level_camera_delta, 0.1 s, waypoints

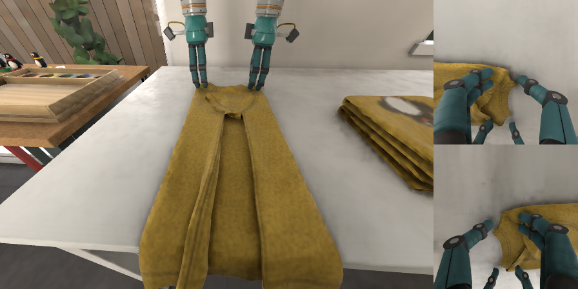R 109 160 456, -7 100 -6, -5 -6 -100, 42, tips 0 -30 145, 12 29 146, -12 29 147. L -43 158 468, 6 99 -8, 5 8 100, 42, tips 0 30 146, 12 -29 147, -12 -29 147. Base. Head 3 42. Camera 184, 0 67 74, 100 0 0

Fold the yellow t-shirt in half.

R500502500501501500501t500500500i500500500m500500500 L500502500502500500499t500500500i500500500m500500500 B501500500
